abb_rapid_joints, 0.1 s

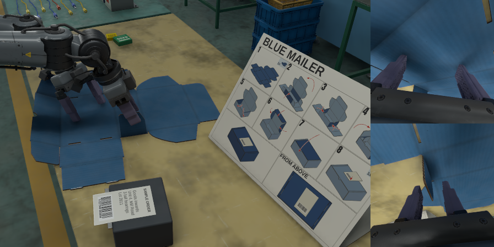R joints 45 -9 -10 37 7 -62 7, 722 -112 918, 36 2 -93, 0 100 2, 39. L joints 23 -5 -16 63 -27 -59 0, 601 10 870, 35 -32 -88, 68 73 0, 94. Torso joints 557. Base. Camera 691 -920 1489, 16 78 -60, 98 -20 0
T_ROB_R: MoveAbsJ [45.2,-9.2,-9.5,37.1,7.2,-62.2,6.7], vmax, fine, tool0;
T_ROB_R: g_MoveTo 39.2;
T_ROB_L: MoveAbsJ [23.3,-5.0,-15.6,63.5,-27.3,-58.7,0.5], vmax, fine, tool0;
T_ROB_L: g_MoveTo 93.6;
Set_torso [557.3];
Set_base [0.0,0.0,0.0];

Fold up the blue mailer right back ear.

T_ROB_R: MoveAbsJ [45.0,-8.3,-10.0,37.7,7.3,-63.6,6.2], vmax, fine, tool0;
T_ROB_L: MoveAbsJ [23.0,-4.7,-16.2,62.7,-27.1,-58.4,0.1], vmax, fine, tool0;
T_ROB_L: g_MoveTo 93.9;
Set_base [0.1,0.2,0.0];
